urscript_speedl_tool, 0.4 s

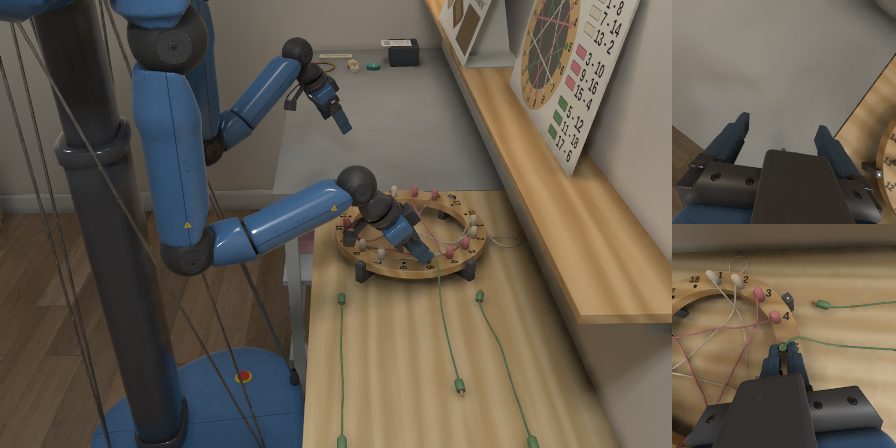R 158 746 1073, 60 79 15, 24 0 -97, 13. L -15 674 1588, 40 88 24, 47 3 -88, 94. Base. Camera 1578, -1 53 85, 100 2 0

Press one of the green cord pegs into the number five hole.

speedl(in_tool([-0.005, -0.001, 0.007, -0.01, 0.00, 0.00]), a=5) # right
rq_move(255) # right
speedl(in_tool([0.000, 0.000, 0.000, 0.00, 0.00, 0.00]), a=5) # left
rq_move(0) # left
set_base([0.000, 0.000, 0.000])
